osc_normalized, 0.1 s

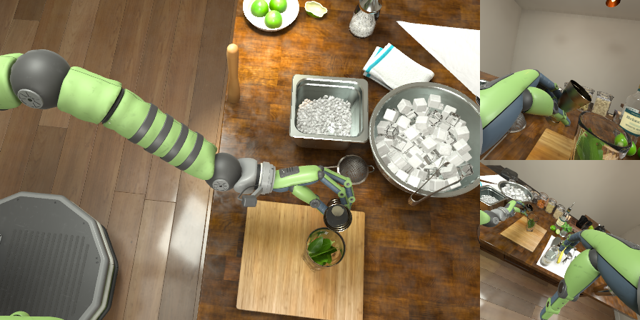R 589 -169 1340, 0 0 -100, 100 0 0, 118, tips 15 -28 141, 23 110 144, 6 110 144. L 1001 110 1084, 74 -46 -49, -67 -57 -48, 20, tips 15 -23 149, 23 -54 144, 6 -64 144. Camera 829 -152 2035, -4 35 -93, 99 10 0

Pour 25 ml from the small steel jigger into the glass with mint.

[-0.001, -0.002, 0.000, 0.000, 0.000, 0.000, -1.00, 0.000, 0.000, 0.000, 0.000, 0.000, 0.000, 0.000, 0.000, 0.000, 0.000, -0.008, 0.012, 0.087, -0.023, -0.010, 0.91, 0.000, 0.000, 0.000, 0.000, 0.000, 0.000, 0.000, 0.000, 0.000]
